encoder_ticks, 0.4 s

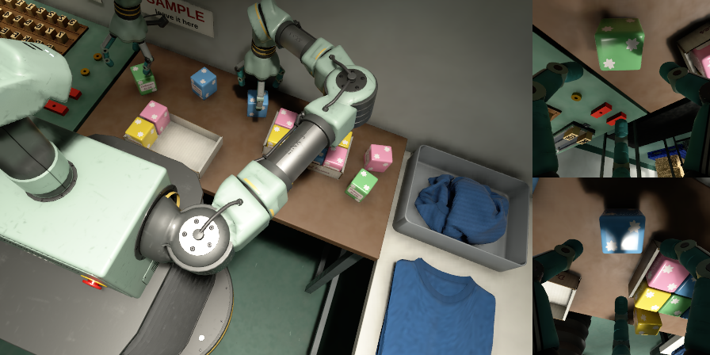R joints 98 26 -103 88 -112 98 -52, 548 -130 124, 0 0 -100, -15 -99 0, 93, tips 0 -54 147, 47 27 147, -47 27 147. L joints 105 36 -113 95 -110 104 -80, 494 236 126, -14 13 -98, -23 -97 -10, 92, tips 0 54 147, 47 -27 147, -47 -27 147. Torso joints 394. Base. Camera -80 -315 907, 44 8 -90, 36 -93 9
3166,2349,879,3044,773,3159,1461,93,0,-54,147,47,27,147,-47,27,147,3239,2460,763,3134,801,3230,1134,92,0,54,147,47,-27,147,-47,-27,147,394,0,0,2048

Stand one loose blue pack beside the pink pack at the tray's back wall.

3131,2346,873,3037,757,3128,1473,85,0,-50,147,44,25,147,-44,25,147,3240,2459,763,3133,802,3231,1133,92,0,54,147,47,-27,147,-47,-27,147,394,0,0,2048
